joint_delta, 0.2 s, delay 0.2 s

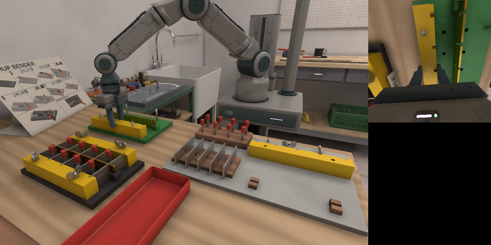R joints 34 49 -15 79 13 54 39, 506 -414 55, -1 0 -100, -100 1 1, 35. Torso joints 504. Base. Camera 1043 167 371, -81 -43 -40, -46 89 -3

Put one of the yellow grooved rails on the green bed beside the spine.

R500500500501500499500515 B500500500
